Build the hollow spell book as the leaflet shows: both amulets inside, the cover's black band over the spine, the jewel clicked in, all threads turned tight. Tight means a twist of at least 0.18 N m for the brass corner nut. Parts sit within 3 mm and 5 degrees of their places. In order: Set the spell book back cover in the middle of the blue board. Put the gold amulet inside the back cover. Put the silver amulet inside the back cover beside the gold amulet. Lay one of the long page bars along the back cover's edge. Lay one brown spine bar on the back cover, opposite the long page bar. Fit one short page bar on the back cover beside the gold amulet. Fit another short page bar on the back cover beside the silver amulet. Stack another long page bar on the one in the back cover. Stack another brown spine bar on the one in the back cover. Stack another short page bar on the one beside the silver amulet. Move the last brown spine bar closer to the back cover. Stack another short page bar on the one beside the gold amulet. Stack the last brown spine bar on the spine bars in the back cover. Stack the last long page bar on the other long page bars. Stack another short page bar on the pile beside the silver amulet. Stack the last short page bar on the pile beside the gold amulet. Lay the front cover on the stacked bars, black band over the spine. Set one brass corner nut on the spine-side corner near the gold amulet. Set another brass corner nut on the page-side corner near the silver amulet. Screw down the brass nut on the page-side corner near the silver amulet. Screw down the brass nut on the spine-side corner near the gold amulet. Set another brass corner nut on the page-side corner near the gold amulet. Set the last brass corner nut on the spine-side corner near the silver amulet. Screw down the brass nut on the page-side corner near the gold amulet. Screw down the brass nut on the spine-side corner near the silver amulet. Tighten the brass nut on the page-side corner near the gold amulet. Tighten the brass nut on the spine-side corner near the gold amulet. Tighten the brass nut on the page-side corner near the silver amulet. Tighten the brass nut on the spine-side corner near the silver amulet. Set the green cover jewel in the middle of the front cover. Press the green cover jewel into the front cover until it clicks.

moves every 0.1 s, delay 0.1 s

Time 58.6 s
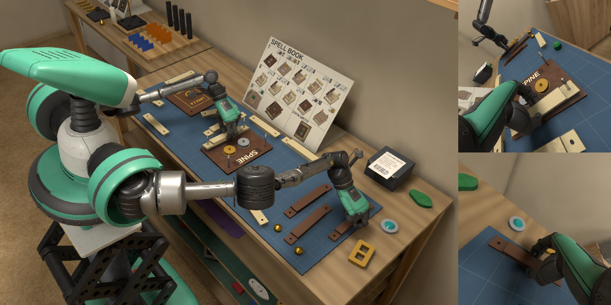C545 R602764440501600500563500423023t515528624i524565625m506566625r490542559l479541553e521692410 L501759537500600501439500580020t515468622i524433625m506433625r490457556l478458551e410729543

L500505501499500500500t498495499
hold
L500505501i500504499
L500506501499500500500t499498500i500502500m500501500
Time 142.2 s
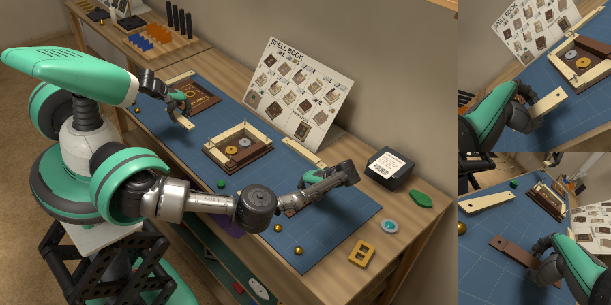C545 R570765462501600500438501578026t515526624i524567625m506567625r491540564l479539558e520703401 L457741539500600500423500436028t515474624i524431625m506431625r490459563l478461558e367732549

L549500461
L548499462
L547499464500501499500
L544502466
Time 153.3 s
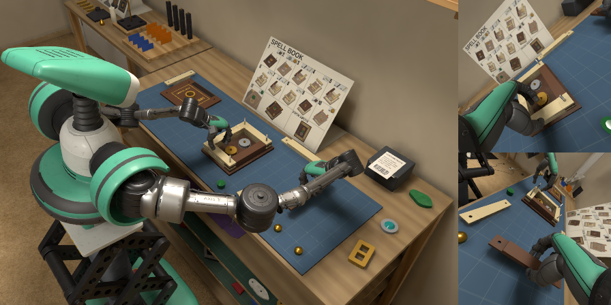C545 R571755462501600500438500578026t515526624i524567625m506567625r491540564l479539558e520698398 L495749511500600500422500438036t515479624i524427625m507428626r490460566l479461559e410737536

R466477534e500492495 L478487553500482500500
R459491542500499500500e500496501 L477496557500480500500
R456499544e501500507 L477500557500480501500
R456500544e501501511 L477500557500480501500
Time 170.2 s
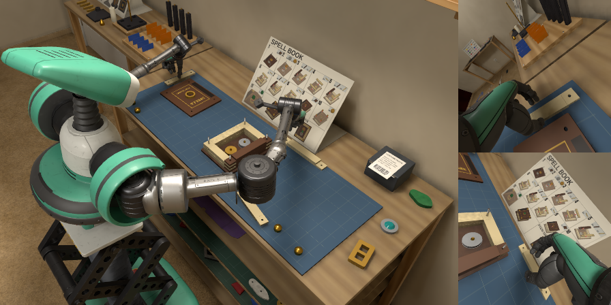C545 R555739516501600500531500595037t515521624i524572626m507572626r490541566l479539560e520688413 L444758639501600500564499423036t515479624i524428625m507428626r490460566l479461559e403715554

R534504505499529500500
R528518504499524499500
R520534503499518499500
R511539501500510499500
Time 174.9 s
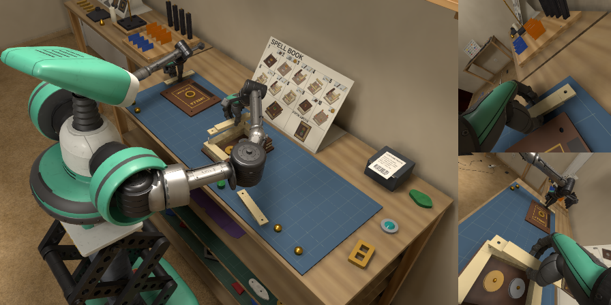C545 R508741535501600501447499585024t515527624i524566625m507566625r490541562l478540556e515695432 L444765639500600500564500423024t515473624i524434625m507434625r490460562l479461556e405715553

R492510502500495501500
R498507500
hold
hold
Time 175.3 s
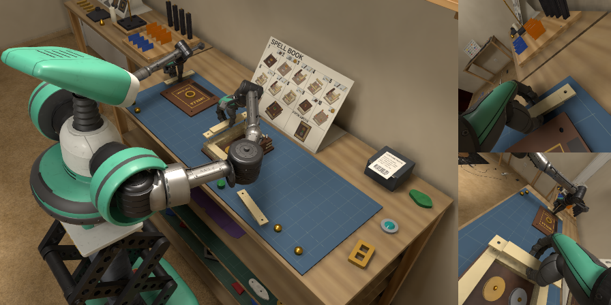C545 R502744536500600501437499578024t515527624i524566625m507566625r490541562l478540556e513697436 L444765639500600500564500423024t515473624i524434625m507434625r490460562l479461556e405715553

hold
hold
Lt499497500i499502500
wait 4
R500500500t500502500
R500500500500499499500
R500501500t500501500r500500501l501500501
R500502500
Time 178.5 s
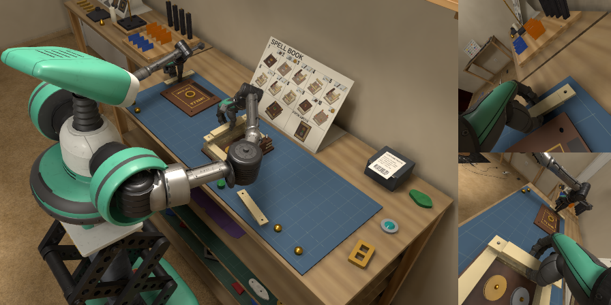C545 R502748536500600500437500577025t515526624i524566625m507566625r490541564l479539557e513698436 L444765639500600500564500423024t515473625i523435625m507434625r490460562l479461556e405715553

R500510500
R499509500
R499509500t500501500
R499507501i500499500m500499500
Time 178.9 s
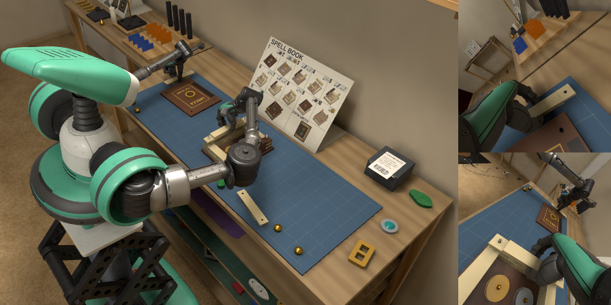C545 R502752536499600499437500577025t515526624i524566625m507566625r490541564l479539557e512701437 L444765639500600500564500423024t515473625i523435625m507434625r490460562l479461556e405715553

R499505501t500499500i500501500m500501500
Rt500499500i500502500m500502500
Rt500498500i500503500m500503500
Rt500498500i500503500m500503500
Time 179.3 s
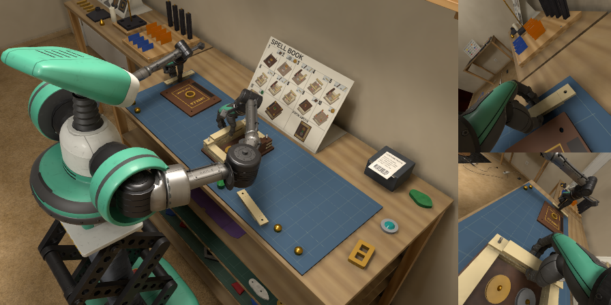C545 R502754536500600499437500577028t515524625i524567625m507567625r490541564l479539557e512702437 L444765639500600500564500423024t515473625i523435625m507434625r490460562l479461556e405715553

Rt500495500i500506500m500506500
Rr500500501l500500501
Rt500497500r500500502l500500502
hold
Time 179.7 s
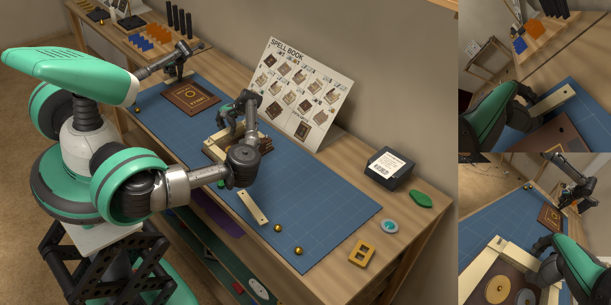C545 R502754536500600499437500577038t515520625i524573626m507573625r490540564l478539558e512702437 L444765639500600500564500423024t515473625i523435625m507434625r490460562l479461556e405715553

hold
R500493500r500500501 L500493499t499496499i501501500r499499499
R500484500t501502500i500499500 L500484500l500499499
R500471497500502500500m500499500e505484495 L500468500
R502463490500506500500e509479486 L502456498r500500499
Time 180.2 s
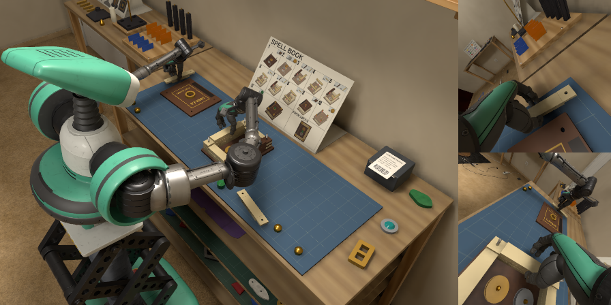C545 R502751537499600499437500577039t515520625i524574626m507574625r490540566l478539559e512701437 L444762639500600500564500423024t514473625i524434626m507434625r490459561l479460556e405715553

R507470473500516500500e517481464 L509452489499504500500
R512482458500525499500e520483444 L518458478499510500500e490499504
R513494449499530500500e517486436 L528475466500515500500
R512498448500531500500e510487437 L535490458500519500500
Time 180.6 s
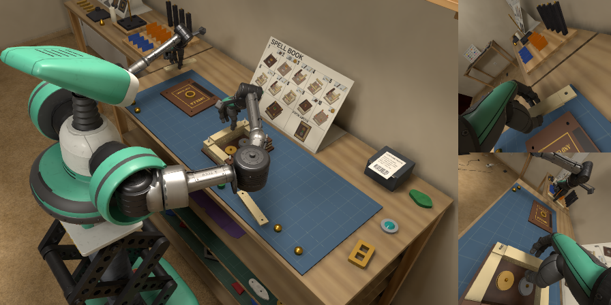C545 R505740526501600499455501589037t515521625i524573626m507573625r490540566l478539559e518692422 L448744635500600499558499419024t514473624i524434626m507434625r490459561l478460555e402712555

R511500449500531500500 L539499454499521500500
R511500450499531500500 L539500454499522500500
R512500450499531500500 L539500454499521500500
R512500449499531500500 L539500454499521500500t501496499i499502499
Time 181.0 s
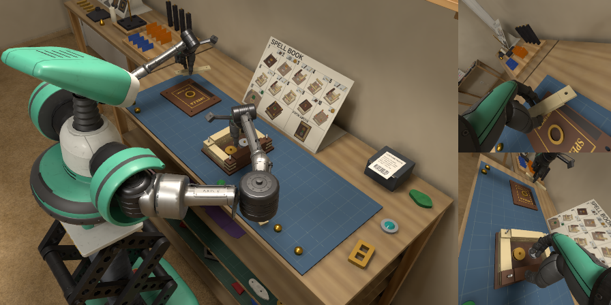C545 R510739504501600500500500600037t515521625i524573626m507573625r490540566l478539559e520688396 L463741616500600500532500405024t514473624i524435626m507434625r490459561l478460555e400720553

R513499449499531500500 L540500454499521500500
R513500450499531500500 L539500454499521500500e510505493
R513501450499531500500 L539500454499521500500e511503493
R514501450499531500500 L539500455500521500500
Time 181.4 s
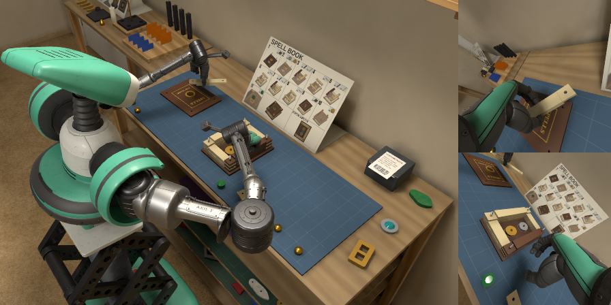C545 R515739485501600500539500592037t515521625i524573625m507573625r490540566l478539559e515688375 L478741599499600499505499400023t515473624i524435625m507434625r490459561l478460555e404724550

R514501450498531500500 L539500455500521499500
R514504451498530500500 L539500455499521499500
R512518460499524500500 L539499454499521500500
R509533472499517500500 L538499454500521500500
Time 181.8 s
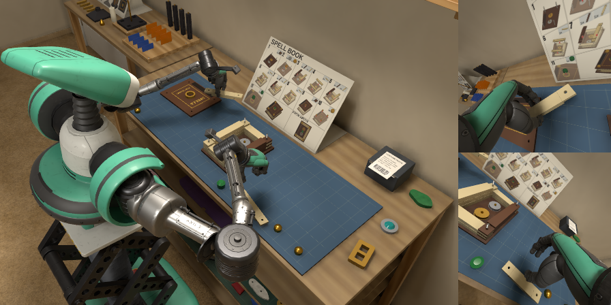C545 R521740461501600500579499561037t515521625i524573626m507573625r490540566l478539559e506690360 L496741577499600499470499405023t515473624i524435625m507434625r490459561l478460555e410725545

R504539484498510500500 L539500455500521500500
R499534493 L539500456499521500500e521494487
R498524498 L538500456499520499500e521493487
R498515500 L535500458500519499500
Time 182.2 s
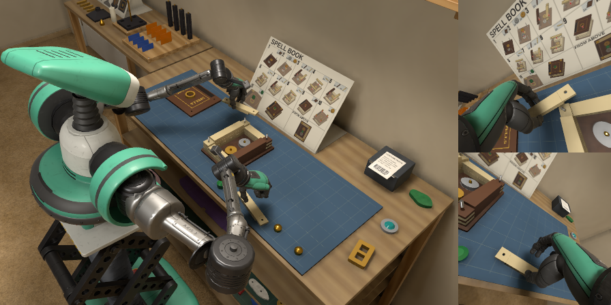C545 R524752453501600499588500547037t515521625i524573626m507573625r490540566l478539559e503692357 L511741559498600500445499416023t515473624i524435625m507434625r490459561l478460555e420724539

R499507500 L528506466500516500500
L521510476500511499500
L511513487499506499500
L503511496
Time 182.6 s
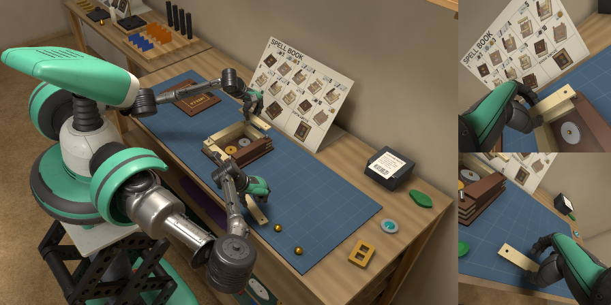C545 R523758453501600499588500547037t515521625i524573625m507573625r490540566l478539559e504693357 L526743542498600500425499434023t515473624i524435625m507434625r490459561l478460555e427722533

L499506500
L499502501
hold
hold
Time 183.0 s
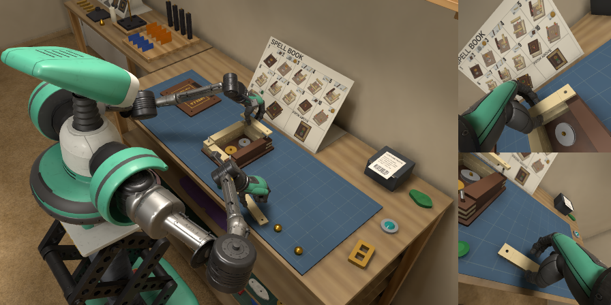C545 R523758453501600499588500547037t515521625i524573626m507573625r490540566l478539559e504693357 L526746541499600499423499436023t515473624i524435625m507434625r490459561l478460555e427724533

hold
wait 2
R500504500501500500500
R500508500 L500500500t501497500i500501500
R501511499 L500501500501499500500t501498500r500500501l501501501
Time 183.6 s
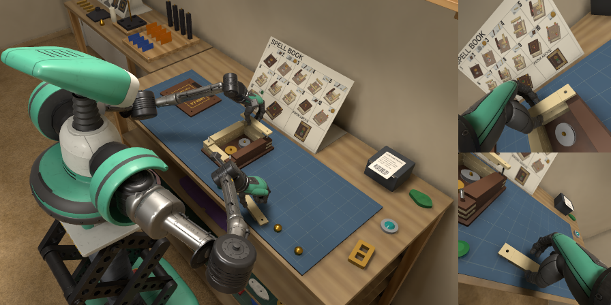C545 R523759453501600499588499547037t515521625i524573626m507573625r490540566l478539559e504693357 L526746541499600499423499436023t515473624i524435625m507434625r490459561l478460555e427724533

R500513500501499500500t500503500i500497500m500498500
R500512500t500505500i500494500m500492500 L499503500t500498499
R500508500t500505500m500490500 L499504500i500501500r500500501l500500501
R500503500t500505500i500494500m500495500 L499503500m500501500
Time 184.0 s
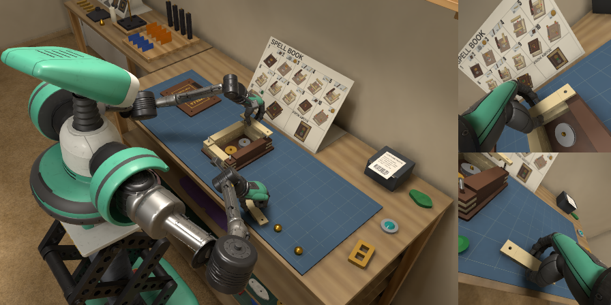C545 R523764453501600500588499548029t515525625i524569626m507568625r490540566l478539559e504694357 L526748541498600500424499435024t516473624i524435625m507435625r490459562l479461556e427724532

Rt499500500i500494500m499501500 L499501499r500500501
Rt500503499i499499499m499499499r500500499 Lt499498500
Ri499500499l501500499 L501500500
Rr500500498 L501500501
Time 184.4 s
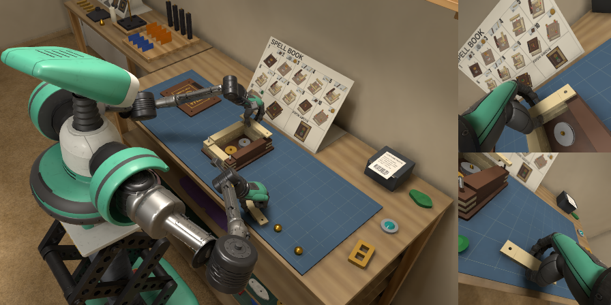C545 R523765453501600500588499548027t515524625i524566626m506567625r490540566l478539559e504694358 L526748541499600500424499435024t515474624i524434626m507434626r490459563l479460557e426724532

Rl501500498 L501501501
hold
L500501501
L499500500
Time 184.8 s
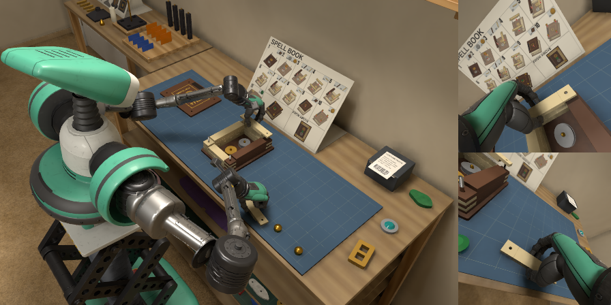C545 R523765453501600500588499548027t515526624i523567625m506567625r490540564l479539558e504694358 L527749541499600500424499435025t515474625i524434625m507434626r490459563l479460557e427724532

L498501500
L499502500
L500502500
Lt500498499r500500501l500500501
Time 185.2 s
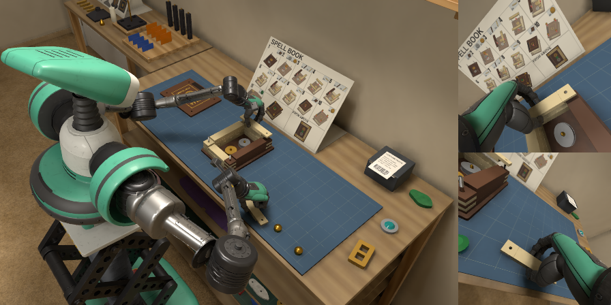C545 R523765453501600500588499548026t515526624i523567625m506567625r490540564l479539557e504694358 L526749541499600500424499435025t515474625i524434625m507434626r490459563l479460557e426725532

hold
hold
hold
hold
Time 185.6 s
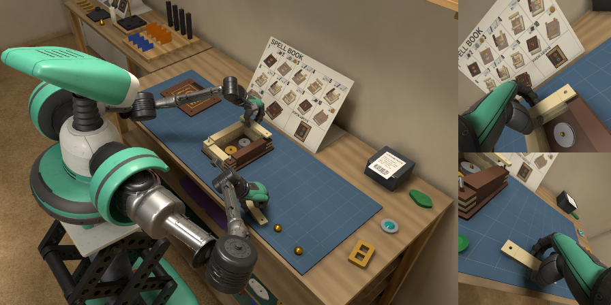C545 R523765453501600500588499548026t515526624i523567625m506567625r490540564l479539557e504694358 L526750541499600500424499435025t515474624i524434625m507434626r490459564l478460558e426725532

L500503499501500499500
L500506499t501498500
L500505499
L501503500
hold
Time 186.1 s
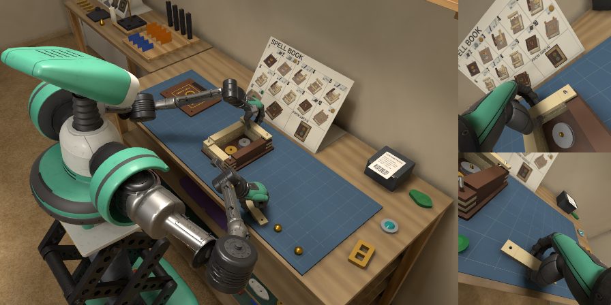C545 R523765453501600500588499548026t515526624i523567625m506567625r490540564l479539557e504694358 L526751541499600501424500435025t515474624i524434625m507434626r490459564l478460558e426726532

L501501500
L500501500
L499501501
hold
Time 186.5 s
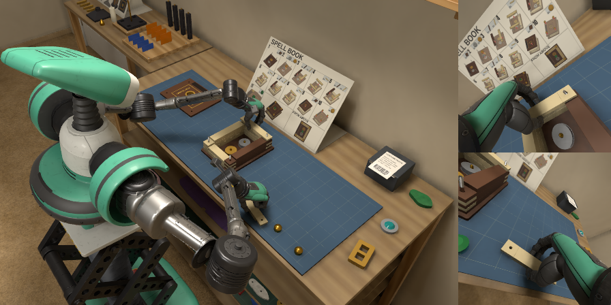C545 R523765453501600500588499548026t515526624i523567625m506567625r490540564l479539557e504694358 L527752541499600501424500435025t515475624i524435625m507435626r490459564l478460558e426726532

L499500500
L500501500
L501501500
L501502500
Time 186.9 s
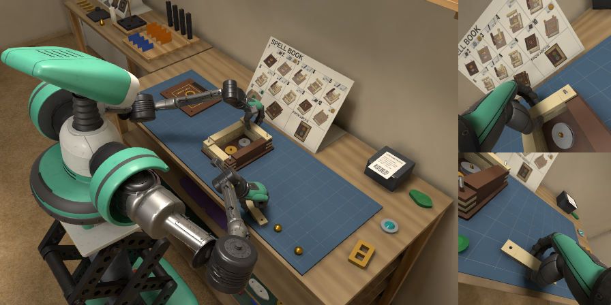C545 R523765453501600500588499548026t515526624i523567625m506567625r490540564l479539557e504694358 L526752541499600501424500435025t515475624i524435625m507435626r490459564l478460558e425726532

L501502500
L500503500
L500504500t500498500
L500504500t500499500
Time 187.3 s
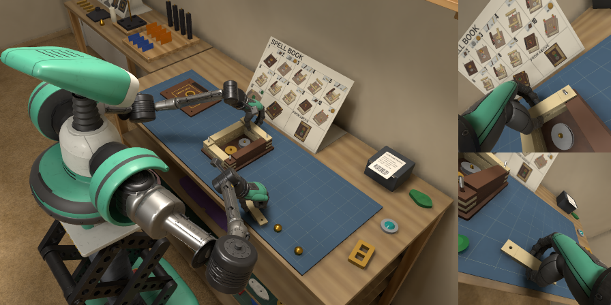C545 R523765453501600500588499548026t515526624i523567625m506567625r490540564l479539557e504694358 L527753541499600501424500435025t515475624i524435625m507435626r490459564l478460558e426726532

L499503500t500501500i500499500m500499500
Lt500501500i500498500m500498500
Lt500502500i500497500m500497500
Lt500503500i500497500m500497500
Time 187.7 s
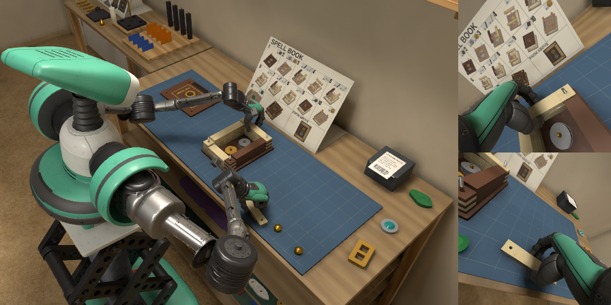C545 R523765453501600500588499548026t515526624i523567625m506567625r490540564l479539557e504694358 L527755541499600501424500435026t515476625i524434625m507434626r490459564l478460558e425727532

Lt500506500i500493500m500493500
Lt500504500r500500501l500500501
Lt500502500r500500502
hold
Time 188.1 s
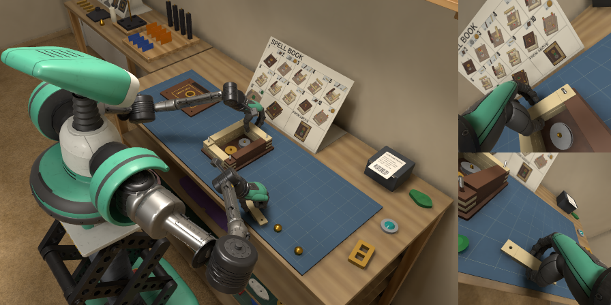C545 R523765453501600500588499548026t515526624i523567625m506567625r490540564l479539557e504694358 L527755541499600501424500435036t515480625i524429625m507428626r490459564l478460558e425727532

Ll501500501
hold
L500500500
Rt500503500i500499500 L500499500
Rt500504500i500498500m500498500r500500498l500501499 L500492500
R500499500r500501498 L499483500t500502500i500498500m500498500
R500493500t500504499m500497500r500501498l500501498 L496470504t500507500i500493500m500493500
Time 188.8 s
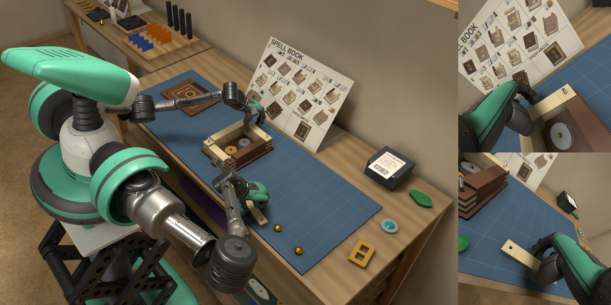C545 R523765453501600500588499548026t515526625i524567625m506567625r490540564l479539557e504694358 L527753541499600501424500435040t515481625i524426625m507426626r490459566l479460559e425727532

R500484500t500505499i500497500r500501498 L489462511i500493500
R500469500m500496499 L476470524e485492520
R500457503 L463486536e471501526
R494454513500499500500 L456496544499500501500
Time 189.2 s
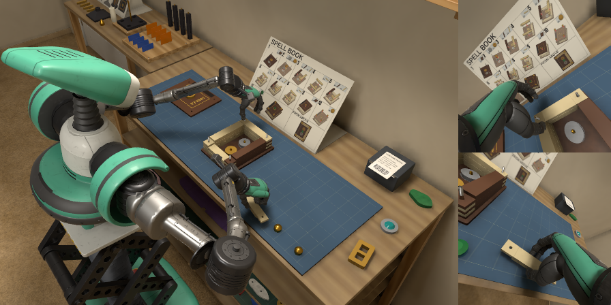C545 R524760453501600500588499548025t515527625i524566626m506566626r490541561l479540555e503693356 L523741544500600501424501435052t515487625i524420625m507420626r490459566l479460559e423723537

R488458525499498500500e518491522 L455500545
R481473539499496500500e528490541 L457500545
R476490549500495500500e532490554 L457500544
R473499553500495500500 L457500544499500500500
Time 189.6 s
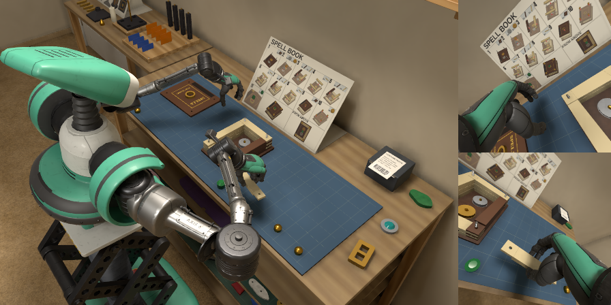C545 R519741463501600500586499551024t515527625i524565626m506565625r490541561l479540555e510689365 L503739565499600501424500435054t515487625i524419625m507419626r490459566l479460559e407726547

R473500553500495500500 L456501544499501500500
R473498554500494500500 L457498544
R472500552500494500500 L456500543e462492508
R473500551501494500500 L456500543
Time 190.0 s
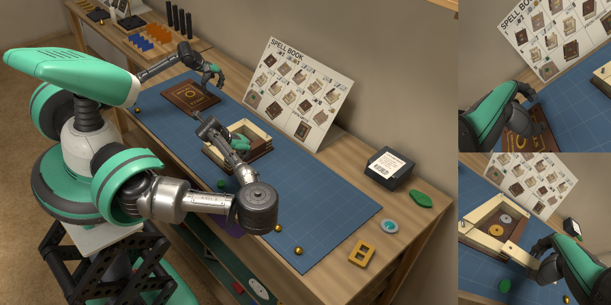C545 R508741486501600500582499557023t515527625i524565626m506565625r490541561l479540555e520687392 L485739584500600500423500436054t515487625i524419625m507419626r490459566l479460559e390726553

R475501549501495500500 L457501543
R480507539500496500500 L462513538
R486510528501497500500e495503531 L469523531
R493513514 L481532518
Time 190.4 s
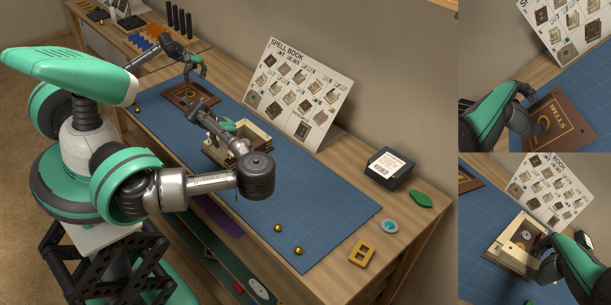C545 R497742507501600499578500563023t515527625i524565626m506565625r490541561l479540555e520687416 L467741602500600500423500436054t515487625i524419625m507419626r490459566l479460559e376724555

R498511504 L492533507500500500500
R500506499 L499526500
R500502499 L500516499
L500507499
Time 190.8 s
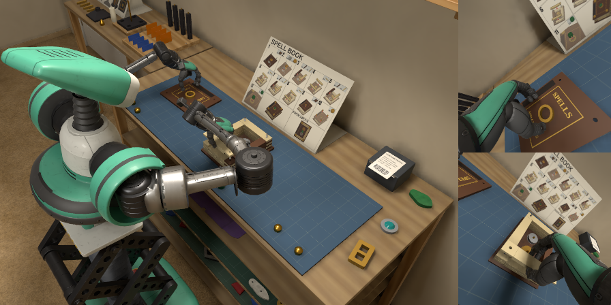C545 R495746511501600500577499564023t515527625i524565626m506565625r490541561l479540555e519689420 L462753607500600500423500436054t515487625i524419625m507419626r490459566l479460559e371727553

hold
hold
hold
hold
L500500500
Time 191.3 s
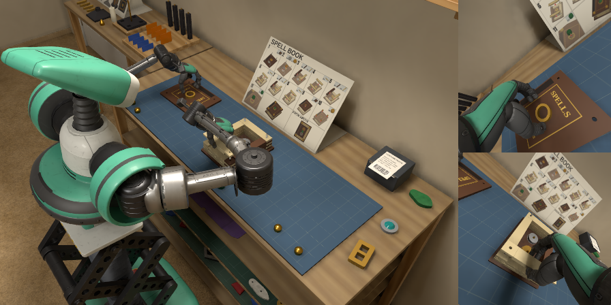C545 R495746510501600501577499564023t515527625i524565626m506565625r490541561l479540555e519689420 L462756607500600500423500436054t515487625i524419625m507419626r490459566l479460559e370727553

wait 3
R500500500t500503499m500498499
R501501500i500499499
R500503500m500499499r500500501
R500504500499500500500t500503500l500500501
R499503500
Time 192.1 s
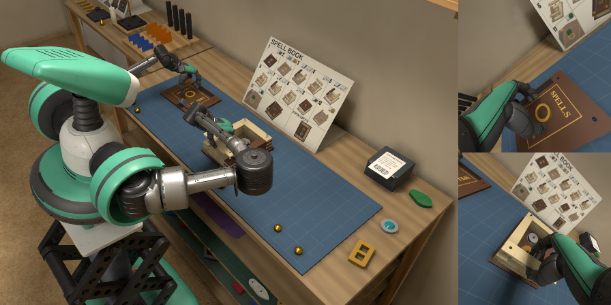C545 R495747510501600501577499564024t515527624i524565625m506565625r490541561l479540555e519689420 L462756607500600500423500436054t515487625i524419625m507419626r490459566l479460559e370727553

R499502499t500502500m500499500r500499501
Rl501499501
R501500499
R501500500i500499500r500500501
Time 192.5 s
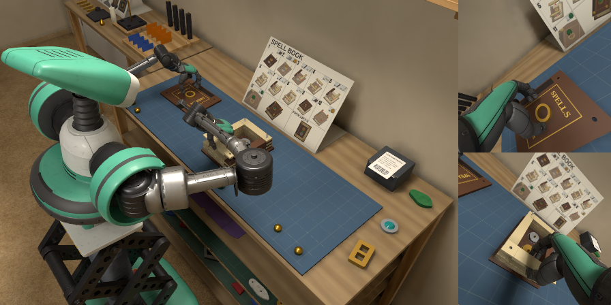C545 R495748510501600500577500564024t515527625i524566625m506566625r490541562l478540556e519690420 L462756607500600500423500436054t515487625i524419625m507419626r490459566l479460559e370727553

R501501501
hold
R500501501
R499501500
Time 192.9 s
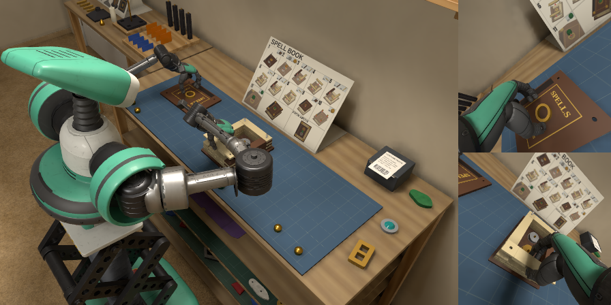C545 R496748511501600500577500564024t515526625i524566625m506565625r490541563l479539557e519690420 L462756607500600500423500436054t515487625i524419625m507419626r490459566l479460559e370727553

hold
R500501499
R500502500
hold
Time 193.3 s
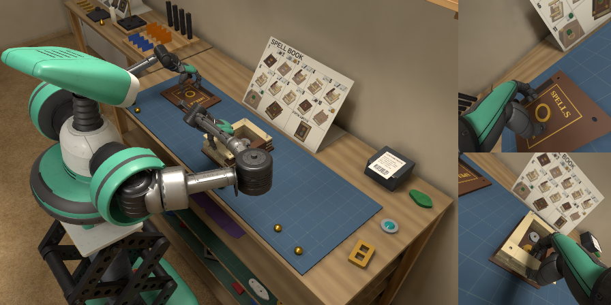C545 R495749511501600500577500564025t515526625i524566625m506565625r490541563l479539557e519690420 L462756607500600500423500436054t515487625i524419625m507419626r490459566l479460559e370727553

hold
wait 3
R500502499
R500504499501500500500l500500501
R500504499
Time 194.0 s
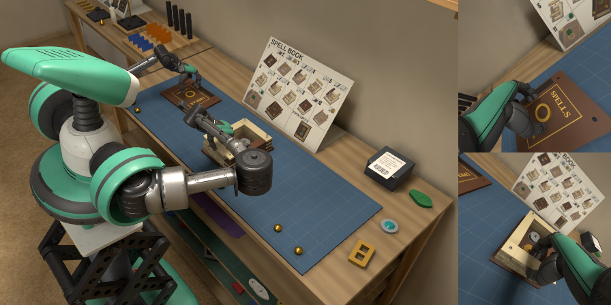C545 R495750511501600500577500564025t515526625i524566625m506565625r490541563l479539557e519691420 L462756607500600500423500436054t515487625i524419625m507419626r490459566l479460559e370727553

R499503499
R499503499
R500502499
R501501500i500499500
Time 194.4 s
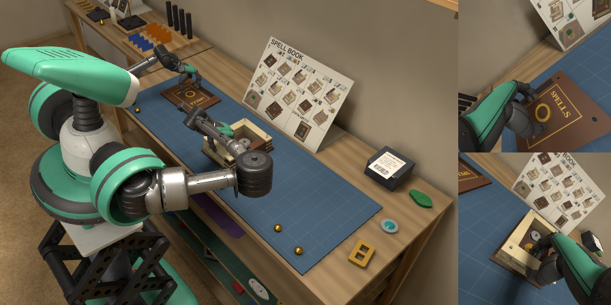C545 R495751510501600501577499564025t515526625i524566625m506566625r490541563l479539558e519692420 L462756607500600500423500436054t515487625i524419625m507419626r490459566l479460559e370727553

hold
R500501501
hold
R499501500
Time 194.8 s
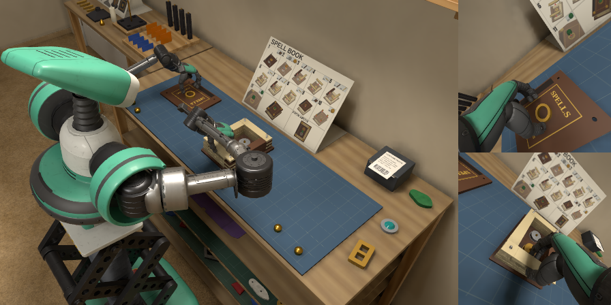C545 R496752510501600501577499564025t515526625i524566625m506566625r490541563l479539558e519692420 L462756607500600500423500436054t515487625i524419625m507419626r490459566l479460559e370727553

hold
R499501499
R499501499
R499502499
